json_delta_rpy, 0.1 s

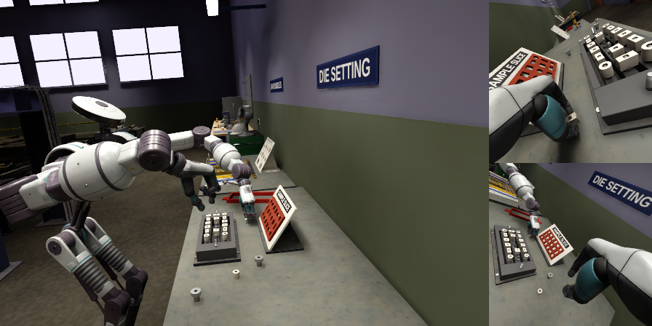R 775 -506 1182, 12 16 -98, 58 79 20, 9, tips 21 37 153, 24 80 155, 8 54 93. L 798 78 877, 2 -4 -100, -47 88 -4, 10, tips 21 -36 153, 23 -79 155, 9 -54 93. Base. Camera 1060 -1370 1497, -17 96 -22, 98 16 -8

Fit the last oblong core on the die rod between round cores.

{"left": {"grip": 0.05, "index": {"index_x": 0.1, "index_y": 1.0, "index_z": 0.1}}}
